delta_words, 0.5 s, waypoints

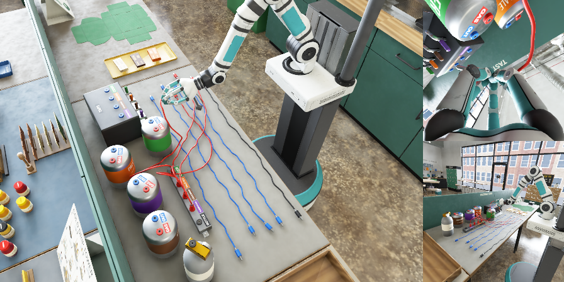R -206 1002 1046, -90 31 -31, -31 -95 -6, 6, tips 0 -12 146, 0 -1 139, 8 7 145, -6 8 145, -13 -3 146. Base. Camera 1285, 0 78 63, 100 0 0

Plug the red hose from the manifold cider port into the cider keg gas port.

R left 25 down 3 near 62 tipnear 26 tipleft 6 close 6t500511494i499501500m490490492r508489493l516504491 B500500500
